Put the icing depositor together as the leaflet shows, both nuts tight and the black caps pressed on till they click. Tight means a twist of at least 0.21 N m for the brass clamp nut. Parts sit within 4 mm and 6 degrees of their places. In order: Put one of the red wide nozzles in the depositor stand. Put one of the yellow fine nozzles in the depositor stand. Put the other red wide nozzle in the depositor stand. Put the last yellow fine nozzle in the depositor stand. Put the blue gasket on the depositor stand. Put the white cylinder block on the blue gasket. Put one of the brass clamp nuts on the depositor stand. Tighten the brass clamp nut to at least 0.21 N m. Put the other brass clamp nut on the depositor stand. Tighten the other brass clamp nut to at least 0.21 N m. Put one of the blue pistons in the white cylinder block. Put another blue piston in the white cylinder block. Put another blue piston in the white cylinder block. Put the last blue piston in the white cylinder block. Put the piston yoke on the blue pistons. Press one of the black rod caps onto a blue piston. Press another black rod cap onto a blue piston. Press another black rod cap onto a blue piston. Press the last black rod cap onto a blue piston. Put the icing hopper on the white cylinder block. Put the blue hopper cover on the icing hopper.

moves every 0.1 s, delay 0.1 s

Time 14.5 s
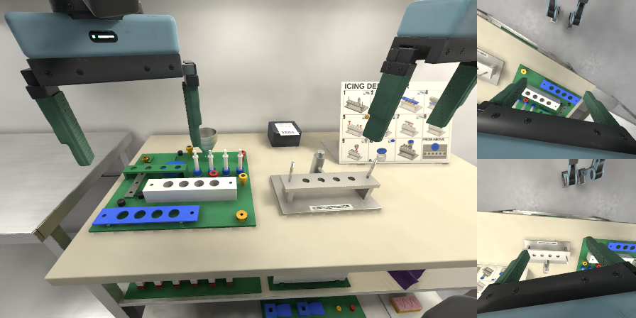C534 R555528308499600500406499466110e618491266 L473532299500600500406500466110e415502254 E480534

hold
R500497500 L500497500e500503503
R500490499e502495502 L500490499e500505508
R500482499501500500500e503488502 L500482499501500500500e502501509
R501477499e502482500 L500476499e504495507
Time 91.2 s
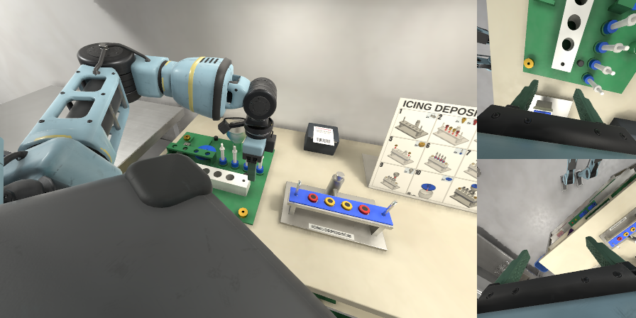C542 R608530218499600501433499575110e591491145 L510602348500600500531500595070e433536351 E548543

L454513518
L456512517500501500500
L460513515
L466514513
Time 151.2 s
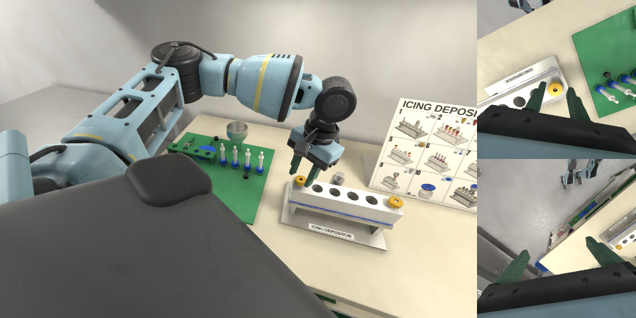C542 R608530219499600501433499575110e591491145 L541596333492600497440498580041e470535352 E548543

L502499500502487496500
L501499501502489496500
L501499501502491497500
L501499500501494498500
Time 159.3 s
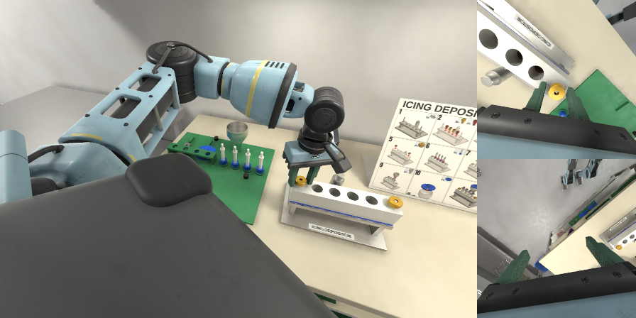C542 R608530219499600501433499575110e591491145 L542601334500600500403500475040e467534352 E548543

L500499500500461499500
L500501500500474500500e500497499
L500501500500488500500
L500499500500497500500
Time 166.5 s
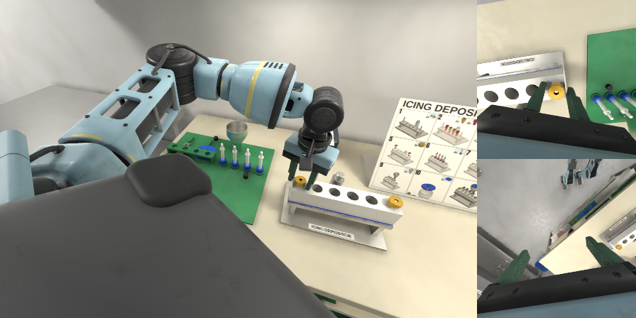C542 R608530218499600501433499575110e590491145 L542602334500600500417500555040e467536352 E548543

L500500500500448500500
L500500500500448500500
L500501500500448500500e500497500
L500499500500448499500
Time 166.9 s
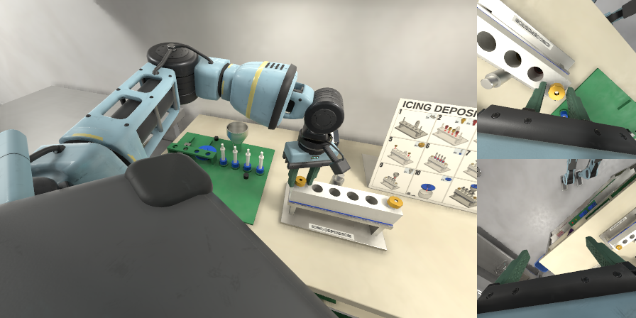C542 R608530219499600501433499575110e591491145 L542602334500600500402499478040e467535352 E548543

L500499500500455500500
L500500500500468500500
L500501500500482500500
L500500500500492500500e501495499
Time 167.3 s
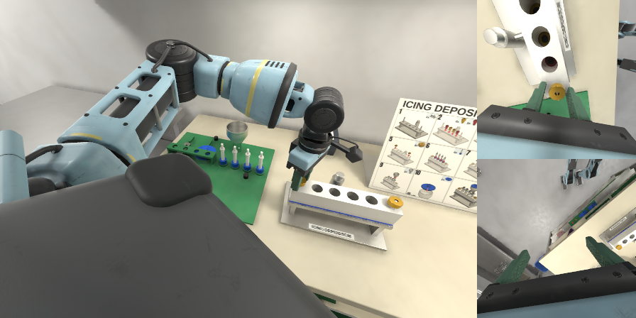C542 R608530219499600501433499575110e591491145 L542602334500600500433500426040e467534352 E548543

hold
hold
L500500500500501500476
hold
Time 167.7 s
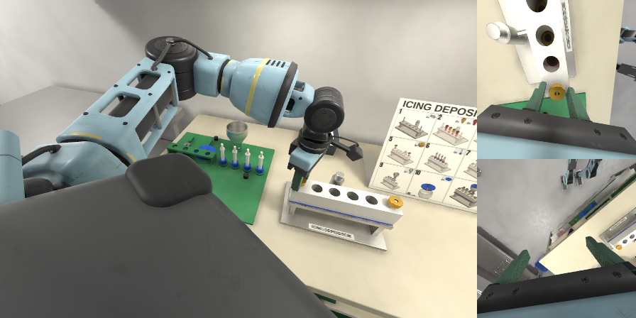C542 R608530218499600501433499575110e591491145 L542602334500600500434500425039e467533352 E548543

hold
hold
L500500501500509500500
L500500501500525500500
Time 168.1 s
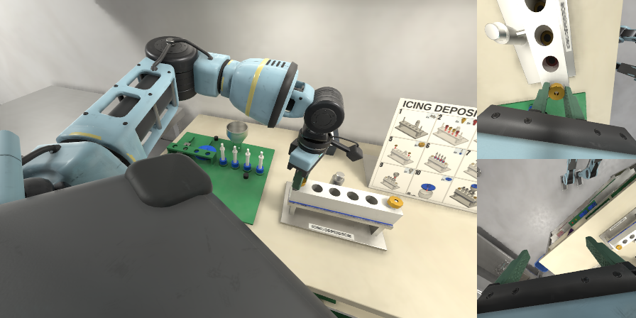C542 R608530218499600501433499575110e591491145 L542602333500600500430500429028e467533352 E548543

L500500501500538500500
L500500501500546500500
L500500501500551500500e499501500
L500500501500553500500
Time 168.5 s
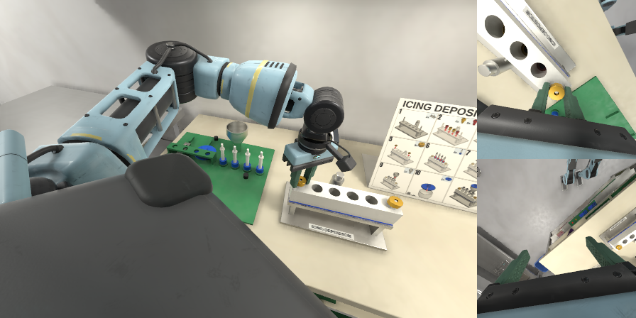C542 R608530219499600501433499575110e591491145 L542602333500600500402500478028e467535352 E548543

L500500501500552500500
L500500501500552500500e500502501
L500500501500552500500
L500500501500552500500
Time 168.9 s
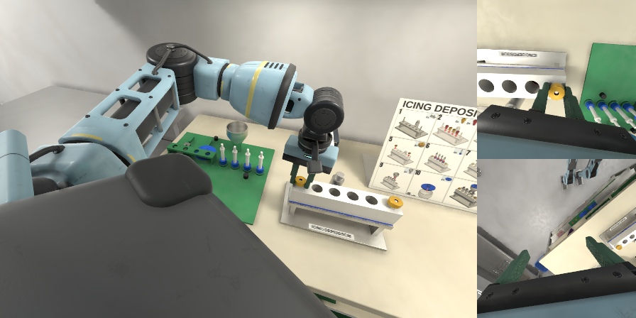C542 R608530218499600500433499575110e590490145 L541601333500600500417500555028e467535352 E548543

L500500501500552500500e500501500
L500500501500552500500
L500500501501552500500
L500500501501552500500e499501500
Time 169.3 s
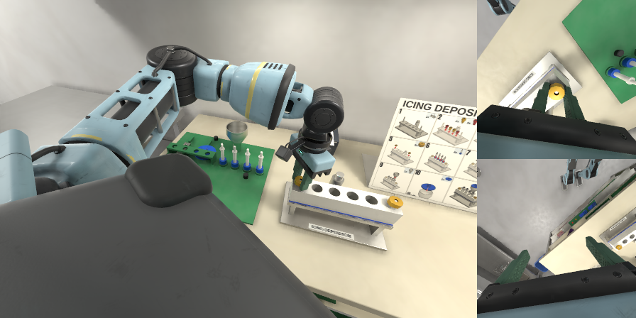C542 R608529218499600501433499575110e590491145 L542601333500600500482500598028e467537352 E548543

L500500501500552500500
L500500501500552500500
L500500501501552500500e500500500
L500500501501552500500
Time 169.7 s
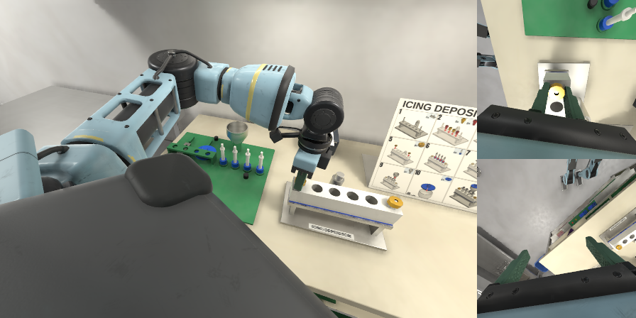C542 R608530219499600501433499575110e591491145 L542602333500600500565500576028e467538353 E548543

L500500501500552500500
L500500502500552500500e500499500
L500500502501552500500
L500500502501552500500
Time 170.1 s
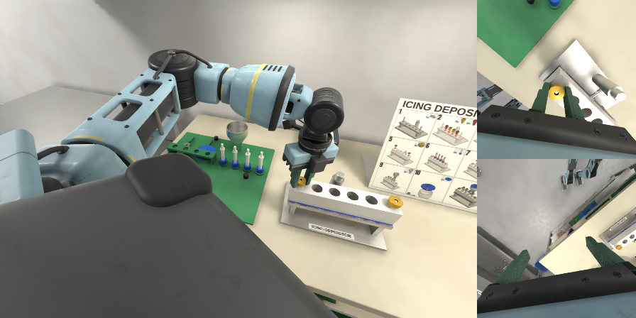C542 R608530219499600501433499575110e591491145 L542602333500600500599500516028e467538353 E548543

L500500502500552500500
L500500502500552500500e499500500
L500500502500552500500
L500500502500551500500
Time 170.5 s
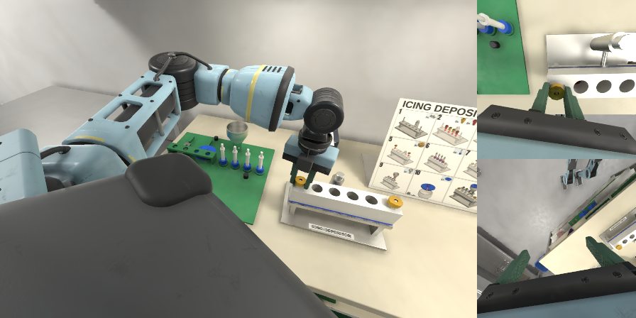C542 R608530219499600501433499575110e591491145 L542602334500600500580500440028e467540353 E548543

L500500502500551500500e500501500
L500500502500552500500
L500500501500546500500
L500500501500532500500
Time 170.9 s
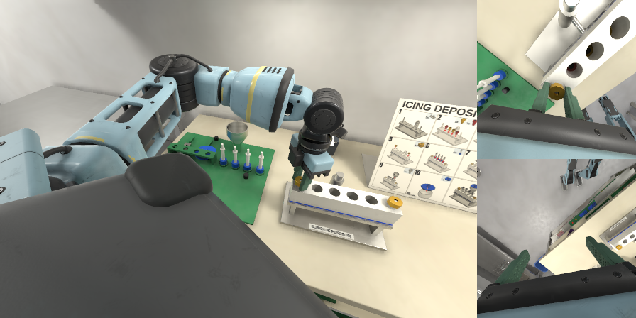C542 R608530219499600501433499575110e591491145 L542602334500600500515500401028e467541353 E548543

L500500501500519500500e500498500
hold
hold
L500500501500500500500
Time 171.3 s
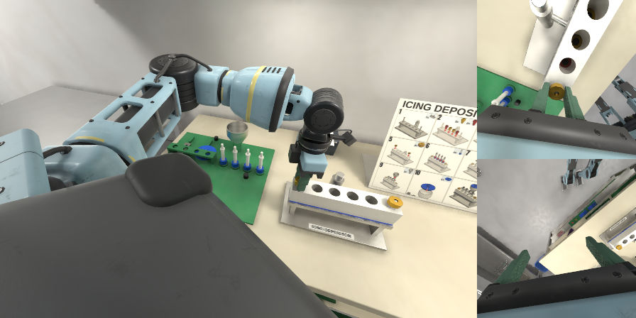C542 R608530219499600501433499575110e591491145 L542602334500600500490500400028e467540353 E548543

hold
hold
L500500501500500500514
L500500501500500500512
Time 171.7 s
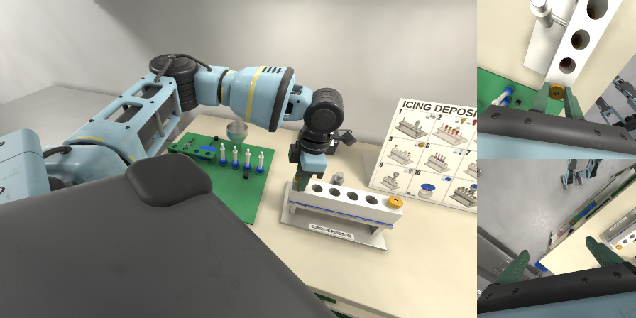C542 R608530219499600501433499575110e591491145 L542602334500600500490500401036e467540353 E548543

hold
hold
L500500500500490500500
L500500500500475500500
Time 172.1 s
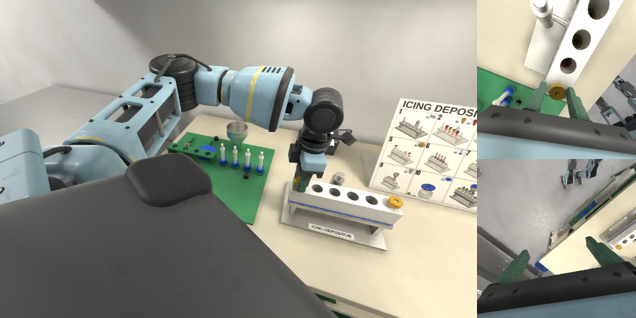C542 R608530219499600501433499575110e591491145 L542602334500600500492500400040e467540353 E548543

L500500500500461500500
L500500500500453500500e500497500
L500501500500450500500
L500500499500449500500
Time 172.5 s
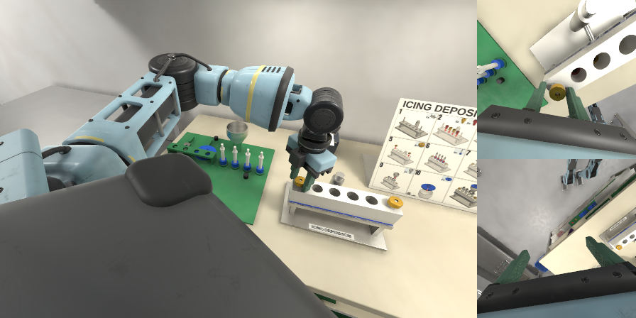C542 R608530219499600501433499575110e591491145 L542602334500600500551500414040e467540353 E548543

L500500500500447500500e500497500
L500500500500447500500
L500500500500448500500
L500500500500448500500e501496499
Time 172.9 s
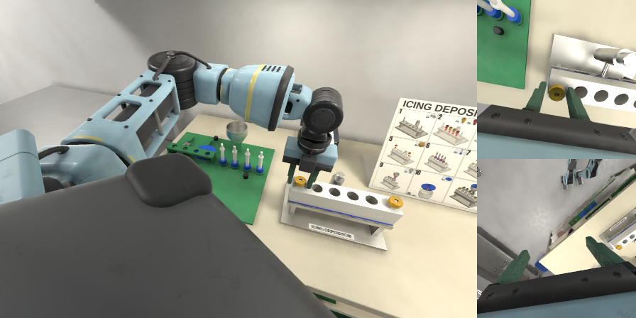C542 R608530218499600501433499575110e590491145 L541602333500600500599500487040e466539353 E548543

L500500500500448500500
L501499500500449500500
L500501500500449500500
L500500500500448500500e500497500
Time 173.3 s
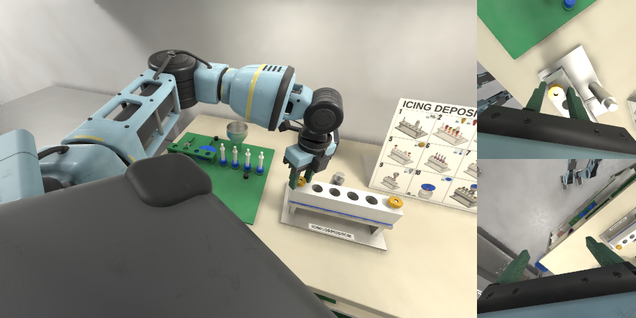C542 R608530219499600501433499575110e591491145 L542602334500600500585500553040e467539353 E548543

L500500500500448500500
L500500500500448500500
L500500500500448500500e501496499
L500500500500448500500
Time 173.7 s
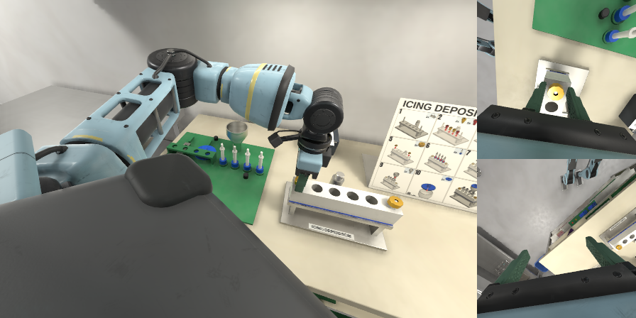C542 R608530218499600501433499575110e591491145 L541602334500600500521500598040e467538353 E548543

L501499500500448500500
L500501500499448500500e500498500
L500500500500448499500
L499500500500448500500
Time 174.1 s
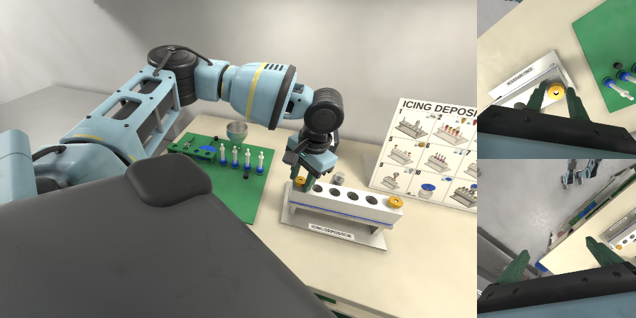C542 R608530218499600501433499575110e591491145 L542602334500600500436500577040e467536352 E548543

L500499500500449500500e499497500
L500500500500448500500
L500500499500448500500e501495499
L500500500500448500500
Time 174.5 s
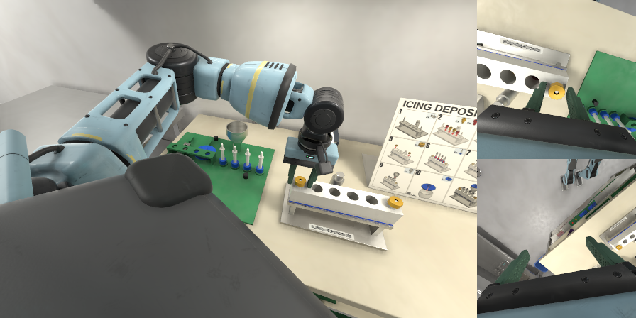C542 R608530218499600501433499575110e590491145 L541602333499600500400499508040e467535352 E548543

L500499500500448499500
L500501500500448499500
L500500500500455500500e501495499
L500500500500468500500
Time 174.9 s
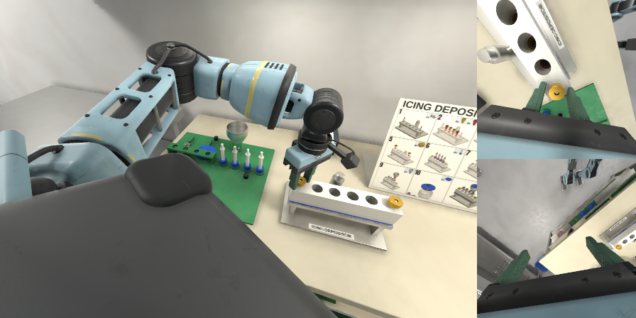C542 R608530219499600501433499575110e591491145 L542602334500600500422500437040e467534352 E548543

L500499500500482500500
L500501500499492500500
hold
hold
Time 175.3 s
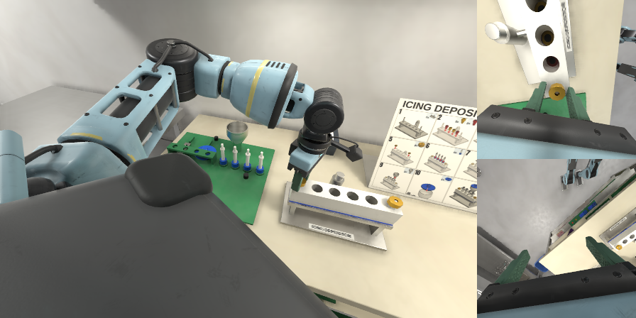C542 R608530219499600501433499575110e591491145 L542602334500600500434500425040e467534352 E548543

L500500500500501500476
hold
hold
hold
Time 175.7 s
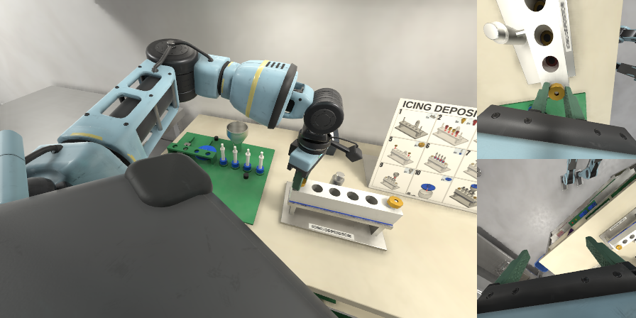C542 R608530219499600501433499575110e591491145 L542602334500600500434499425028e467534352 E548543

L501500501501509500500
L500500501501525500500
L500500501500538499500
L500500501500547499500e500500500
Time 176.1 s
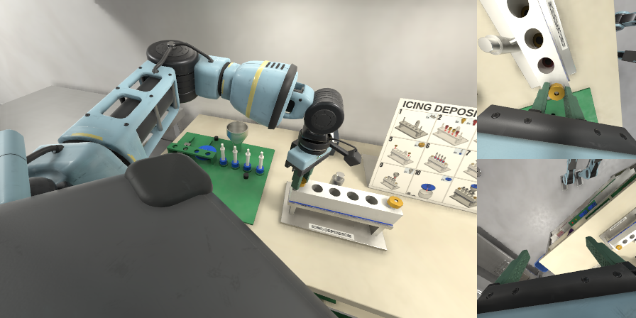C542 R608530219499600501433499575110e591491145 L542602334499600500417499444028e467535352 E548543

L500500501501551500500
L500500501501552500500
L500500501500552500500
L500500501500552500500e499501500
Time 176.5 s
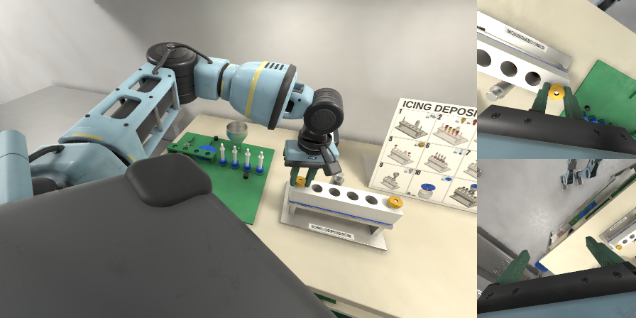C542 R608530219499600501433499575110e590491145 L542602333500600500402500519028e467535352 E548543

L500500501500552500500
L500500501500551500500
L500500501500552500500e499501501
L500500501500552500500
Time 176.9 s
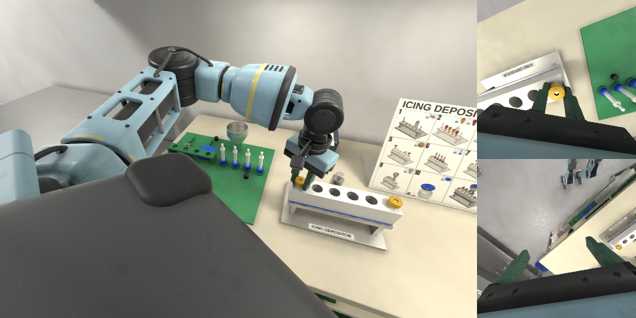C542 R608530219499600501433499575110e591491145 L542602334500600500445500583028e467537353 E548543

L500500501500552500500
L500500501500552500500e499501500
L500500501500551500500
L500500501500551500500
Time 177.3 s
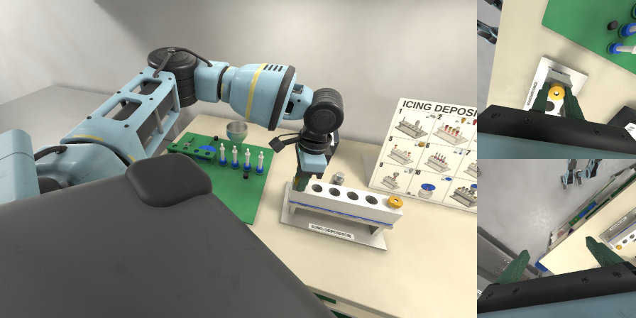C542 R608530219499600501433499575110e591491145 L542602333500600500531500595028e467538353 E548543

L500500501500552500500e500500500
L500500501500553500500
L500500502500553500500
L500500502500551500500
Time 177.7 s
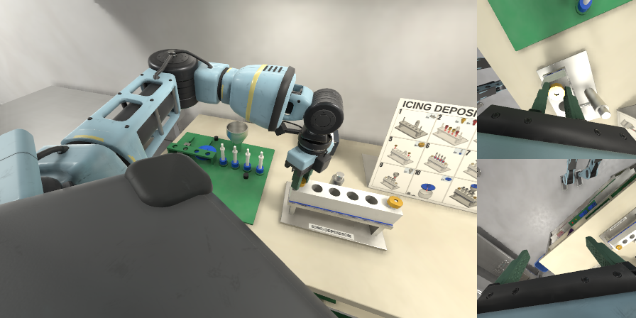C542 R608530219499600501433499575110e591491145 L542602333500600500590500544028e467539353 E548543

L500500502500552500500e499500500
L500500502500552500500
L500500502500551500500
L500500502501552500500e500500500
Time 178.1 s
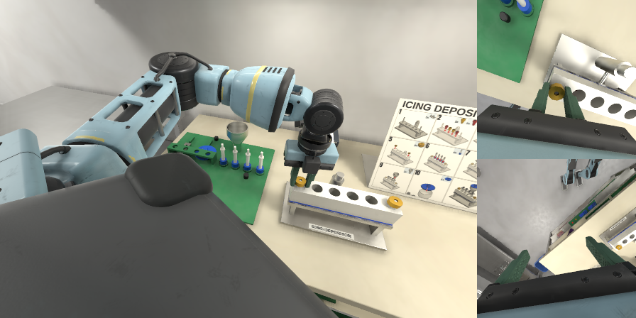C542 R608530219499600501433499575110e591491145 L542603334500600500597500476028e467540353 E548543

L500500502501552500500
L500500502500552500500
L500500502500552500500e500500500
L500500502500552500500
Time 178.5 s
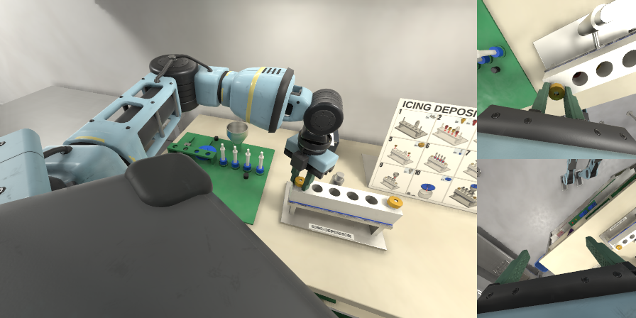C542 R608530219499600501433499575110e591491145 L542603334500600500551500414028e467541353 E548543

L500500502500545500500
L500500501500532500500
L500500501500519500500
L500500501500508500500
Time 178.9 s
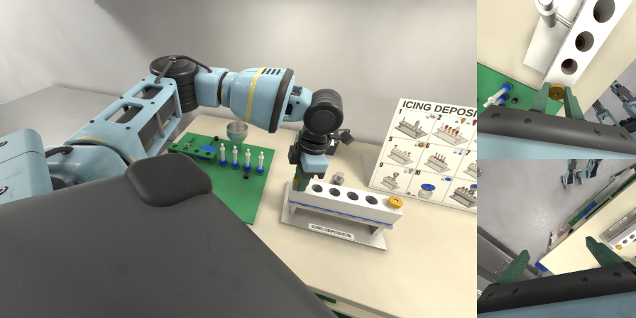C542 R608530219499600501433499575110e591491145 L542603333500600500494500400028e467541353 E548543

hold
hold
L500500501500499500515
L500500501500499500512
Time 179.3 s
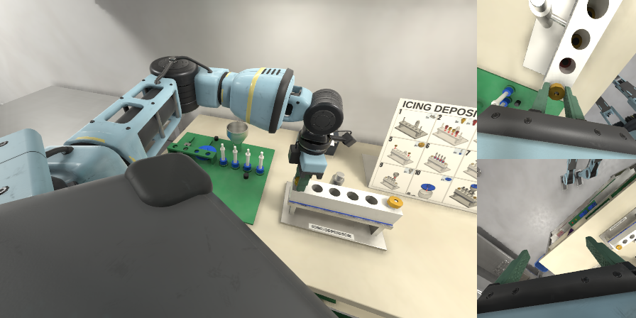C542 R608530219499600501433499575110e591491145 L542603334500600500490500401036e467541353 E548543

hold
hold
L500500500500497500500
L500500500500483500500e500496500
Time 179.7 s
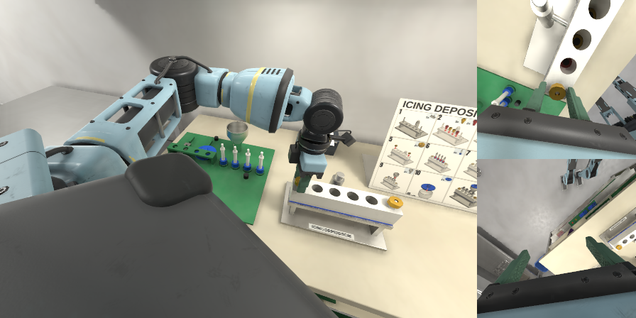C542 R608530219499600501433499575110e591491145 L542603334500600500492500400040e467541353 E548543

L500500500500468500500
L501500500500457500500
L501500500500451500500e500497500
L500500500500448500500
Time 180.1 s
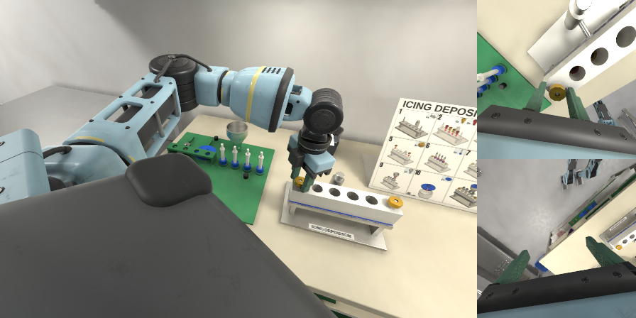C542 R608530219499600501433499575110e591491145 L542602334500600500542500409040e467541353 E548543

L500500499500448500500
L500500500500449500500e500498500
L500500500500448500500
L500500500500448500500
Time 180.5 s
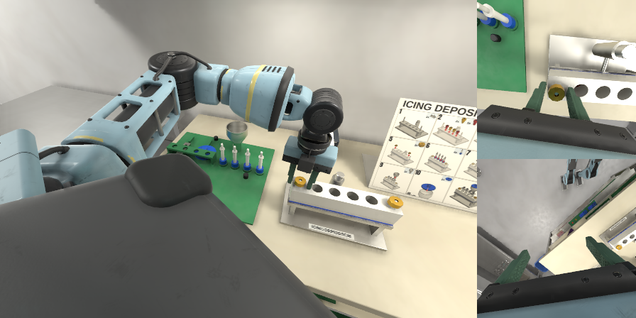C542 R608530218499600501433499575110e590491145 L542602333500600500597500477040e467539353 E548543

L500500500500449500500e501496499
L500500500500447500500
L500500500500448500500
L500501500500448500500
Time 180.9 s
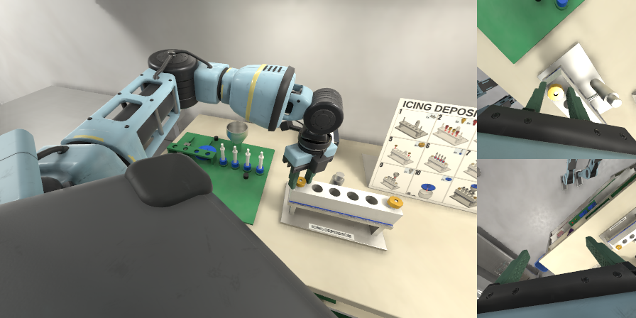C542 R608530219499600501433499575110e591491145 L542602334500600500589500545040e467538353 E548543

L500500500500448500500e500497500
L500500500500448500500
L500500500500448500500
L500500500500448500500e501496499
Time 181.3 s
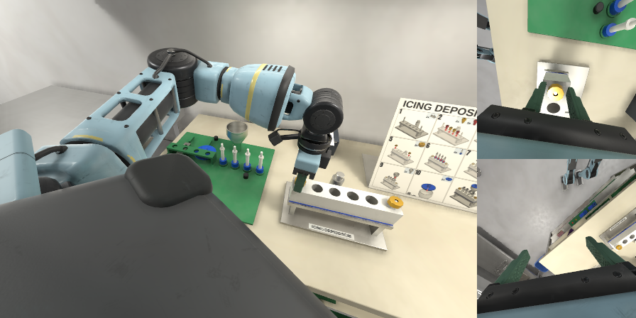C542 R608530218499600501433499575110e591491145 L542602334500600500521500598040e467538353 E548543

L500500500500448500500
L501500500500448499500
L500501500500448500500e500498500
L500500500500449500500
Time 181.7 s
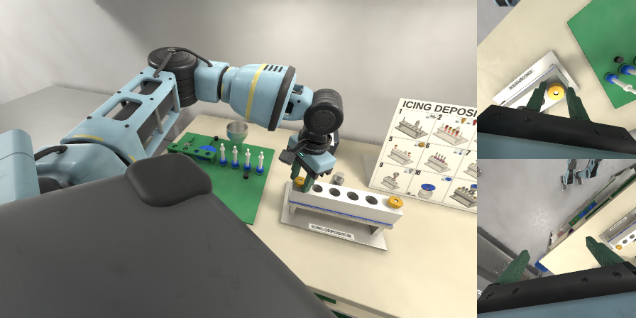C542 R608530219499600501433499575110e591491145 L542602334500600500444500583040e467537352 E548543

L500500500500448500500
L500500500500447499500e499497500
L500500500500448499500
L500500500500448500500
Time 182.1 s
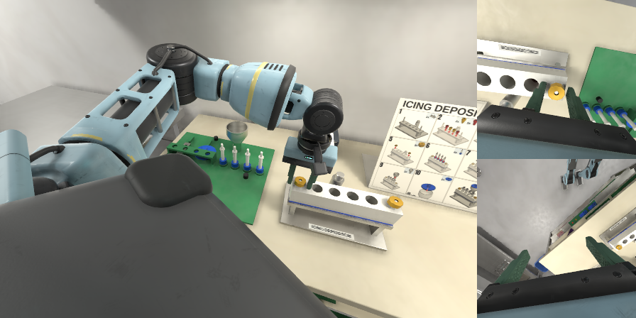C542 R608530218499600501433499575110e590491145 L541602334500600501404500528040e467536352 E548543

L500500500499448500500e501496499
L500500500499448500500
L500500500500450500500
L500500500500461500500
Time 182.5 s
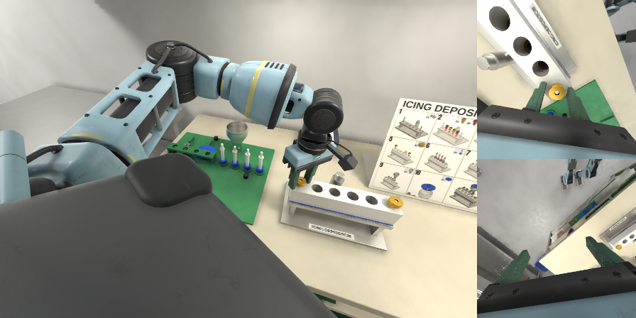C542 R608530218499600501433499575110e591491145 L542602334500600500413500451040e467535352 E548543

L500500500500475500500
L500500500500487500500
hold
hold
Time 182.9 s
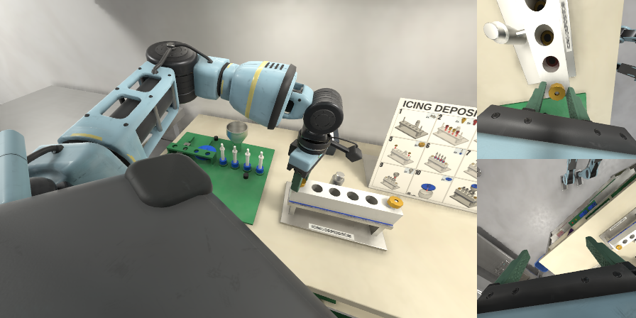C542 R608530218499600501433499575110e591491145 L542602334500600500434500425040e467535352 E548543

L500500500500501500476
Le500496499
hold
hold
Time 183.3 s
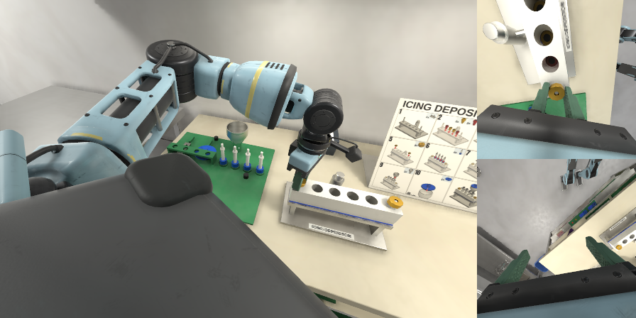C542 R608530219499600501433499575110e591491145 L542603334500600500434499425028e467535352 E548543

L501500501501502500500
L501500501501516500500
L501500501500531500500
L500500501500542500500
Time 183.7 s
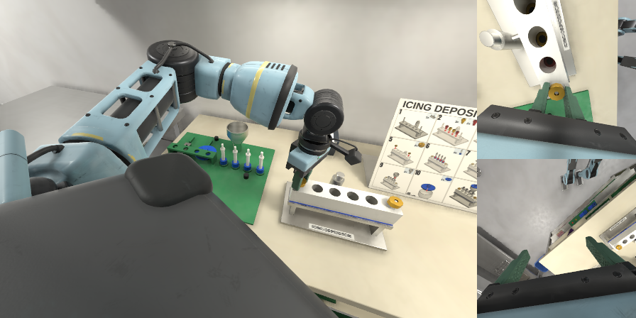C542 R608530219499600501433499575110e591491145 L542603334499600500422500437028e468535352 E548543

L500500501500548500500e499501501
L500500501500550500500
L500500501500550500500
L500500501500551500500e499501500
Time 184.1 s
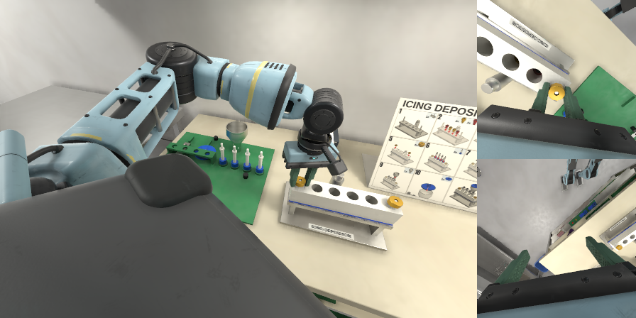C542 R607530218499600501433499575110e590491145 L541602333500600500400500504028e467535352 E548543

L500500501500550500500
L500500501500550500500
L500500501500550500500e499501500
L500500501500550500500
